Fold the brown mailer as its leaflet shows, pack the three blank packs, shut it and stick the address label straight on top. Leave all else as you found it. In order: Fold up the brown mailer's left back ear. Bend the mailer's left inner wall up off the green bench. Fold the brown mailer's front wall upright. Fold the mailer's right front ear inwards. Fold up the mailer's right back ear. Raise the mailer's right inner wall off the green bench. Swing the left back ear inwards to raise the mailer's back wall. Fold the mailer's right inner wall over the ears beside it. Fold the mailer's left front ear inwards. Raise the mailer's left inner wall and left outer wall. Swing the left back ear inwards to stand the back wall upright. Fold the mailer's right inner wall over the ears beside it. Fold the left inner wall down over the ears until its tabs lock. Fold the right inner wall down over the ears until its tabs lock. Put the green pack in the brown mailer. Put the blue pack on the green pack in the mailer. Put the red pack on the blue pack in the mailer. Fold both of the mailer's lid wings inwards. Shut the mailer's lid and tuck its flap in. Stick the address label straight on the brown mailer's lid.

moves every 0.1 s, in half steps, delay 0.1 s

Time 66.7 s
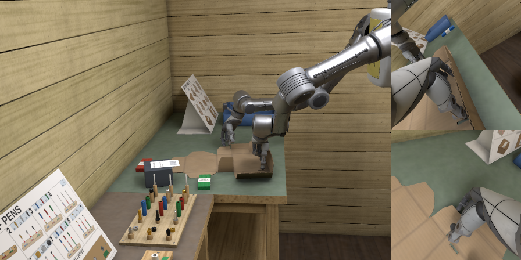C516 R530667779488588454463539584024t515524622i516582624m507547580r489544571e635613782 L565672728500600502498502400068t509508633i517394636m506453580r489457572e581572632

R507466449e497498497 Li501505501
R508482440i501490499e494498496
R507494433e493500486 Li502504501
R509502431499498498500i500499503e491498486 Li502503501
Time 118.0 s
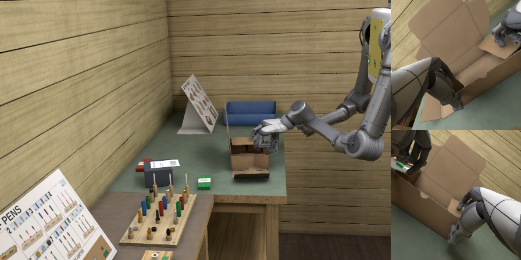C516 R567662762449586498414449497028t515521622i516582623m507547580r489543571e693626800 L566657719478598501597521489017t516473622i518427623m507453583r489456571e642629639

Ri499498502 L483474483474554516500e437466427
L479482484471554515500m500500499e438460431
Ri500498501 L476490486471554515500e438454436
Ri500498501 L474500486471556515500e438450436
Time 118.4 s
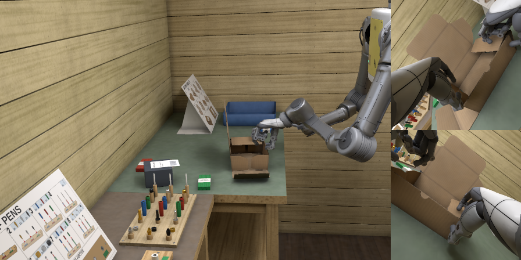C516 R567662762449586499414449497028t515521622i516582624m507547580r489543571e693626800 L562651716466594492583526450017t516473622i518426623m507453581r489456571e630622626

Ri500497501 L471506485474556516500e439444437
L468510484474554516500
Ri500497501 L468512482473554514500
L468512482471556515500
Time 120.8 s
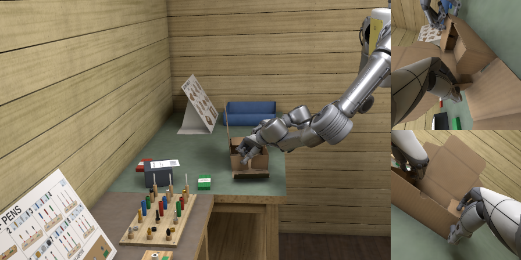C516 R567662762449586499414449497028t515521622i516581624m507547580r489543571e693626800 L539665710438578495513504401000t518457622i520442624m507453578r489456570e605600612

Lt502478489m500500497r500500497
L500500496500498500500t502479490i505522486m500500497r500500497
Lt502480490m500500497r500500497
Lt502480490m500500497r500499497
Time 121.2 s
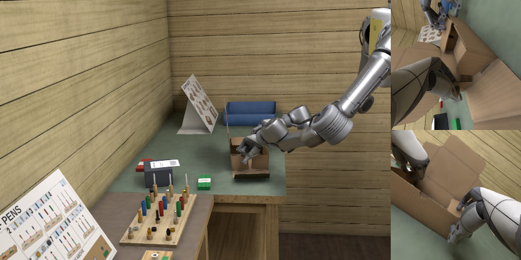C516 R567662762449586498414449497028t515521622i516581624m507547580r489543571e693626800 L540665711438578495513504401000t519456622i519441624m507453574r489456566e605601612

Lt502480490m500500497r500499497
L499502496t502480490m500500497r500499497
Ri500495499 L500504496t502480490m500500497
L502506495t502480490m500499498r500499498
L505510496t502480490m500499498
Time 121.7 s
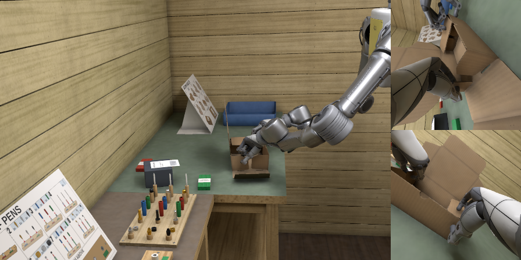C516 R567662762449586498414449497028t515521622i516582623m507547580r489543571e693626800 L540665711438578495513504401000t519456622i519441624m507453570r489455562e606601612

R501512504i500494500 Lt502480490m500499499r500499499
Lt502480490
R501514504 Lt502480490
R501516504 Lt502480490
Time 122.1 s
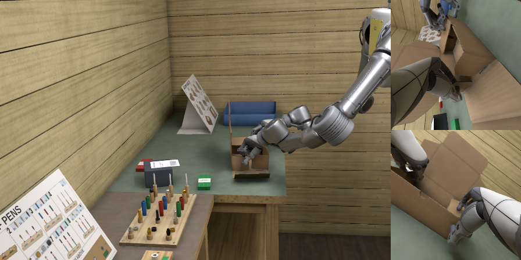C516 R567662762449586498414449497028t515521622i516582623m507547580r489543571e693626800 L541666711437578495513505401000t519456622i519441624m507452568r489454560e606602612

R501518504 Lt502480490
Ri500493501 Lt501480490
Lt501480490i505522485
Lt501480490
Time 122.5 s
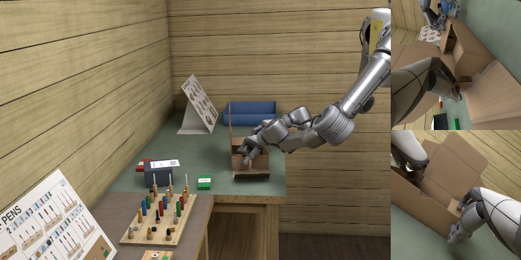C516 R567662762449586499414449497028t515521622i516582623m507547580r489543571e693626799 L541666711437578495513505401000t519456622i519441624m507452568r489454560e606602612

Lt501480490
Lt500490496i502512494
Ri500492501 Lt500499500i500501500
Lt500501500i500499500
hold
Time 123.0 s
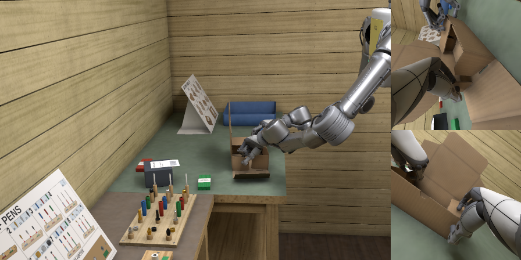C516 R567662762449586499414449497028t515521622i516582623m507547580r489543571e693626799 L541666711438578495513504401000t518457622i519441624m507452568r489454560e606602612

Lt500501500i500499500
R501518504 Li500499500
Lt499505500i499495500m500500501r500500501
Lt499510499i499491499m500501506r500502505
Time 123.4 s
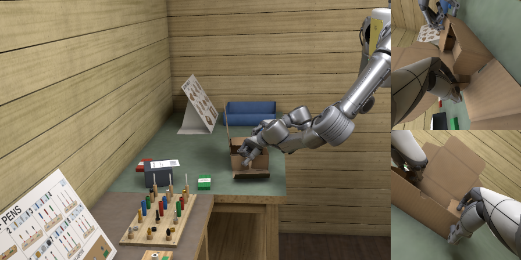C516 R566662762449586499414449497028t515520622i516581623m507547580r489543571e693626799 L540666710438578495514504401000t518458622i519439624m507452568r489454560e606602612

Ri501492500 Lt498512500i499490500r500501506
Li499493500m500500507r500501506
Lm500500503r500501506
Lm499500504
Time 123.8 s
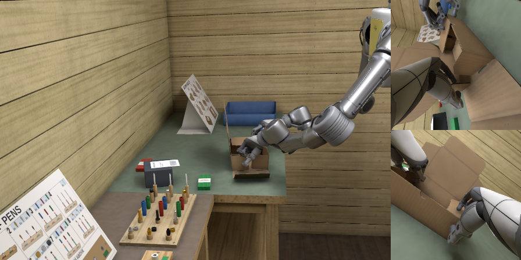C516 R566662762449586499414449497028t515521622i516581623m507547580r489543571e693626799 L541666710438578495514504401014t516470622i518428624m507453574r489456567e606602612

Lm499500505
L498498501m499500506r500500501
L498496501m500499507
L500496500m500499507
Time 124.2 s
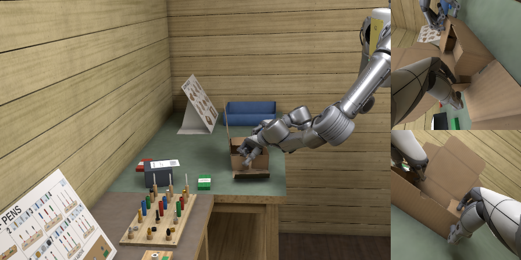C516 R566662762449586499414449497028t515521622i516581623m507547580r489543571e693626799 L541666710438578495514504401014t516471622i518427624m506454578r489456571e606602612

L502496499m500499507
hold
Ri501491500
hold
hold
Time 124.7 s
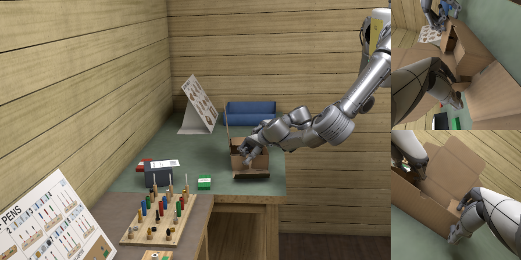C516 R566662762449586499414449497028t515520622i516581623m507547580r489543571e693626799 L541665710438578495514504401015t516471622i517427624m507453583r489456571e606601611

L506488500t500504500i500497500m500499502
L519470499t499505500i499495500m500499501
L532450499m500500499e489474476
L541440496504496499500m500500498e493476470
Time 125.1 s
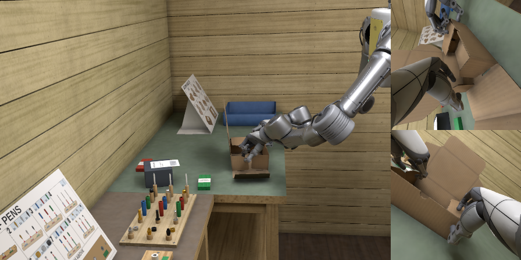C516 R566662762449586499414449497028t515520622i517581623m507547580r489543571e693626799 L544660710438578495514504401021t515475622i517423624m507453584r489456571e606600610

L541456489519478493500m500501498
L535480479536460487500m500501497
L532492471544450486500m500500498
L531494469546448485500
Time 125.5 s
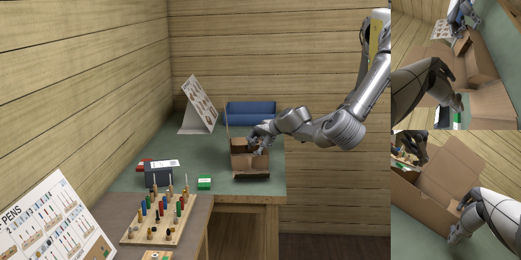C516 R566662762449586499414449497028t515520622i517581623m507547580r489543571e693626799 L552653707444583497534520408022t515476622i517422624m507454581r489456571e613603603

L531496469546448485500
L532496471546448485500
L533496469546446487500e622562525
L533496469546446487500e621554534
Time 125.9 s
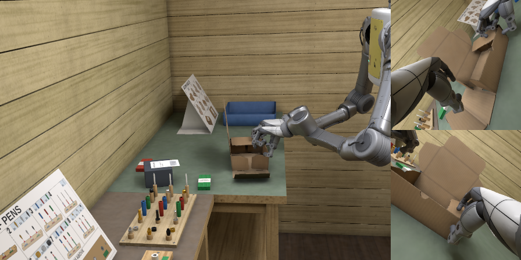C516 R566662762449586499414449497028t515520622i516581623m507547580r489543571e693626799 L559651701454588508567541438022t515476622i517422624m507453581r489456571e637618603

L533496469544446486500
L533498469544446486500
L531498469546448485500
L531500469546448485500
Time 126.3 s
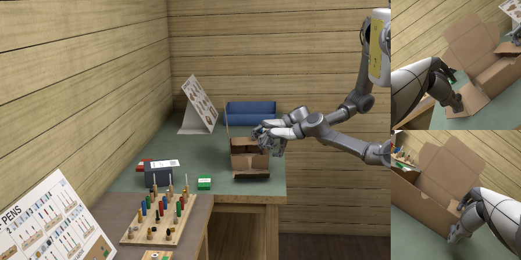C516 R566662762449586499414449497028t515520622i516581623m507547580r489543571e693626799 L568650693459588523589544490022t515476622i517422624m507453581r489456571e668630615

L530504472544446486500e598516570
L529510474546446485500e569508547
L523516476546446485500e538502522
L518522479545448483500e516500509
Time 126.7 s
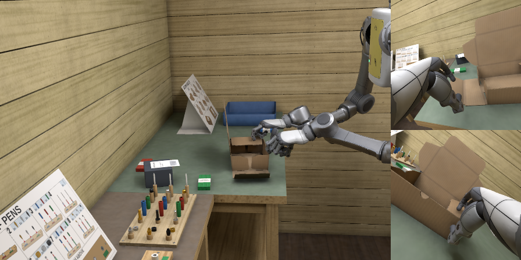C516 R566662762449586498414449497028t515521622i517581623m507547580r489543571e693626799 L573651689457583535589531533022t515476622i517422624m507453581r489456571e682632623

L513530483545448483500e502500506
L508536486545448483500e493502505
L505542490545448483500e487502505
L504546492545448483500e481502505
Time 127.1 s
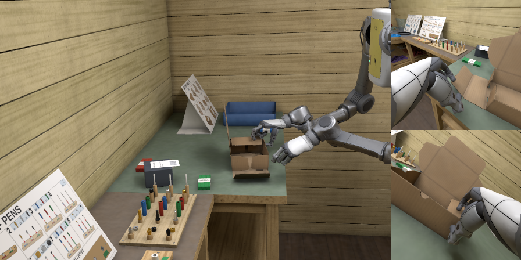C516 R566662762449586499414449497028t515521622i516581623m507547580r489543571e693626799 L575657685451575545571503571022t515476622i517422624m507453581r489456571e684632624

Ri501490500 L502546493543450484500e481504507
L502542493541452485500e496506525
L501524497526470490500
L502508499
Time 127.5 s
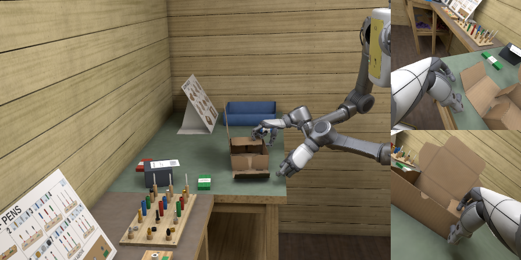C516 R566662762449586499414449497028t515520622i516581623m507547580r489543571e693626799 L575666684442565549540471587022t515476622i517422624m507453581r489456571e681633627

hold
hold
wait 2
L498500501
hold
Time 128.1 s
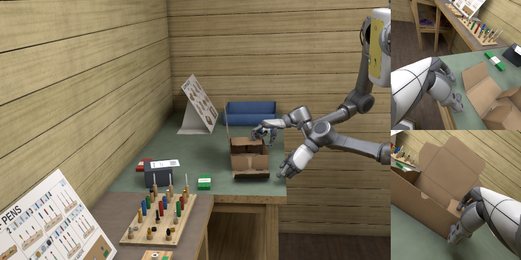C516 R566662762449586499414449497028t515520622i516581624m507547580r489543571e693626799 L575667684442565548539470587022t515476622i517422624m507453581r489456571e682633628

L499500503
hold
hold
hold
L482516509
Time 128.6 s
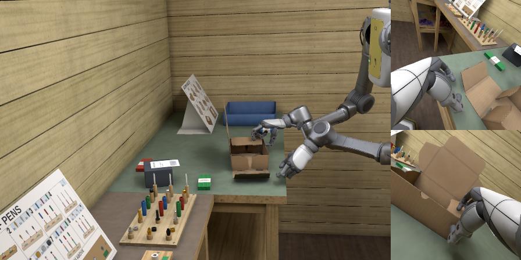C516 R566662762449586499414449497028t515520622i516581624m507547580r489543571e693626799 L575667684442565548539470587022t515476622i517422624m507453581r489456571e682633629

L462532518
L453526517
L457510516e457502516
Ri501491499 L475498524502500499500e470500517
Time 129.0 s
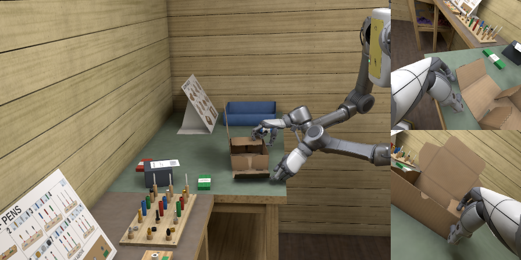C516 R566662762449586499414449497028t515520622i516581624m507547580r489543571e693626799 L568671687442565549539470587022t515476622i517422624m507453581r489456571e676634632

L493492534504500499500e486502524
L504476533506500500500e497502520
L503462525508500499500e500502513
L501458521508500499500i500502499e499500513
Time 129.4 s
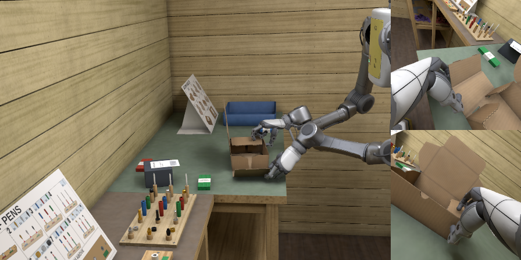C516 R566662762449586499414449497028t515520622i517581623m507547580r489543571e693626799 L565669693442564550539468586023t515476622i517421624m507453581r489456571e672634636

L503458525508500499500e497500516
L502460529511500500500i501504499
Ri501491500 L501466532511500500500
L502470535506500500500i501505499
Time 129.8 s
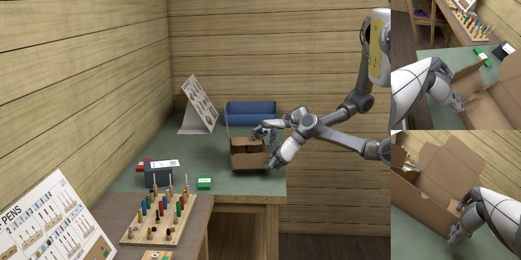C516 R566662762449586499414449497028t515520622i517581623m507547580r489543571e693626799 L565660698442561554538461584023t515476622i517420624m507453581r489456571e672634640

L502472540506500500500
L501478544
L501486544e487500528
L503490544i499502501e486498526
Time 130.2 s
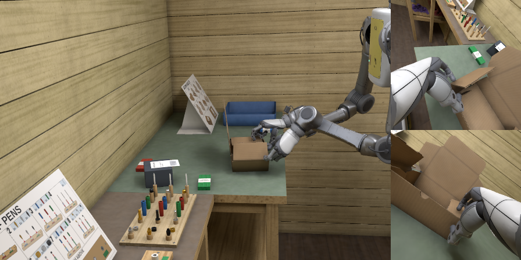C516 R566662762449586499414449497028t515520622i517581623m507547580r489543571e693626799 L566654706442558557538458582022t515476622i518423623m507453581r489456571e671634646

L503492542e488498526
L502496529i499500501e488498513
L501500508e484500491
L500506477i499499500e485502459
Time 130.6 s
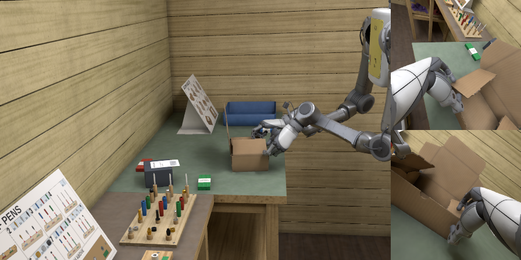C516 R566662762449586498414449497028t515520622i517581623m507547580r489543571e693626799 L566652713442558557538458582021t515476622i517425623m507453581r489456571e668634651

L497514446i499498500e496502442
L497524433496502500500i499498501
L497528435492502501500i499499501
L499524445492500501500i499499500
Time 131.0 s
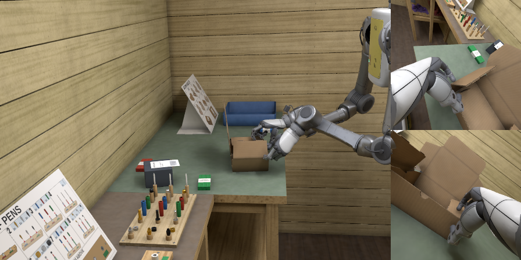C516 R566662762449586499414449497028t515520622i517581623m507547580r489543571e693626799 L566655704442559556539459583022t515476622i517423624m507453581r489456571e667634641

L503514456492500501500i500500499e507498468
L517506472e514498476
L536502489e529500487
L548498497e538500492
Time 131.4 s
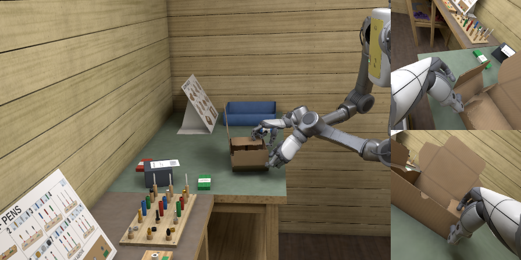C516 R566662762449586499414449497028t515520622i517581623m507547580r489543571e693626799 L567659695442562553539464585022t515476622i517422623m507453581r489456571e670634633

L549496499e538500492
L530496500e522498496
Ri501490500
Ri501490500
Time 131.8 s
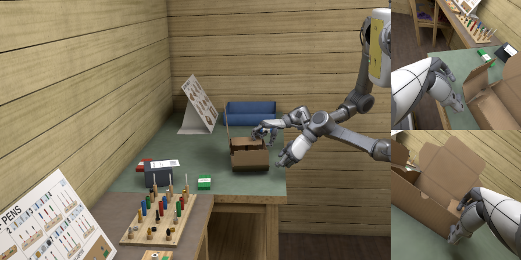C516 R566662762449586499414449497028t515520622i517581623m507547580r489543571e693626799 L576658694442562553539464585022t515476622i517422623m507453581r489456571e677634631

hold
L497500499496504501500t500502500i500498500
L489498493485522506500t499504500i499496500
L478498487472542510500
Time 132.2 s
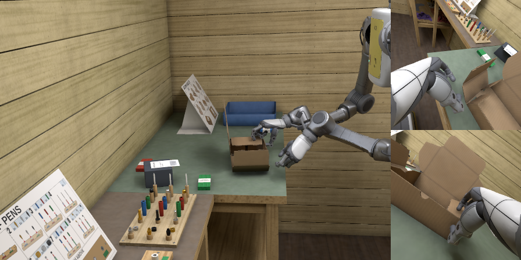C516 R566662762449586499414449497028t515520622i516581623m507547580r489543571e693626799 L576659694442562553540465585023t515477622i517422623m507453581r489456571e677633631

L470496481464552513500e438480408
L470496481464556513500i500499500e431472404
L470496483464556513500e430464409
L473496484465554515500e430458415
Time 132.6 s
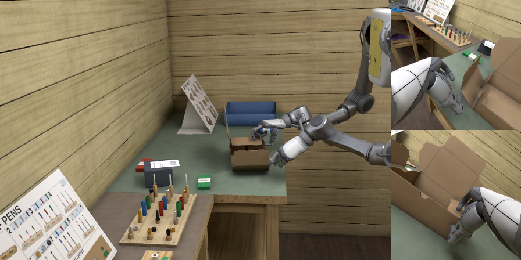C516 R566662762449586499414449497028t515520622i516581624m507547580r489543571e693626799 L571658691456571555570489571028t515480622i516418623m507453581r489456571e665630614

L473496484465556515500e427452418
L473496484464556513500e425446423
L471496485464556513500e424438432
L472496487464556513500e424432438
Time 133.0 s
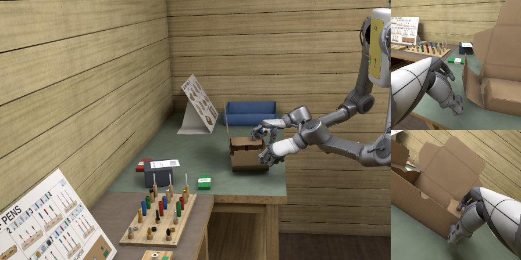C516 R566662762449586499414449497028t515520622i516581624m507547580r489543571e693626799 L565658688469581550592513537028t515480622i517418623m507453581r489456571e650620597

L474496486464554513500e423430447
L474496486464554513500e423426454
L474496488464556513500e424422462
L474496488464556513500e425420470
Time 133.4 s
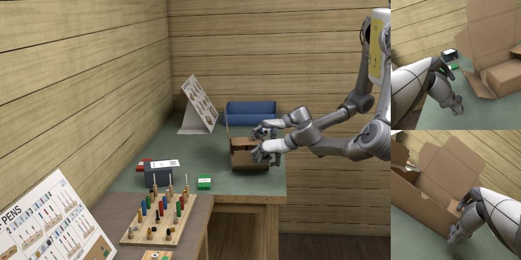C516 R566662762449586499414449497028t515520622i517581624m507547580r489543571e693626799 L560658684478590537596527492028t515480622i517418623m507453581r489456571e633605586

L474496488464556513500e424418479
L477496489466552512500
L485496493479532506500
L494498496492512501500
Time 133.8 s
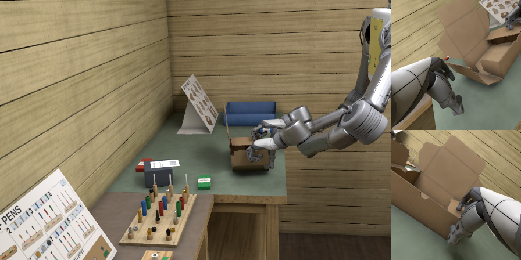C516 R566662762449586499414449497028t515520622i517581623m507547580r489543571e693626799 L554658681479596520581528448028t515480622i517418623m507453581r489456571e618589582

hold
Ri501491499 L501498502
hold
hold
Ri501491500 L501500504
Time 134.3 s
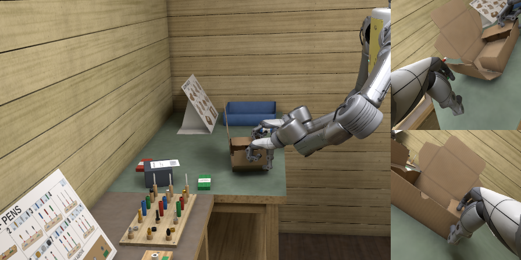C516 R566662762449586499414449497028t515520622i517581623m507547580r489543571e693626799 L553658680480596518578527443028t515480622i517418623m507453581r489456571e616586581

L502498506
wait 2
L501500502
hold
L501496515503504501500
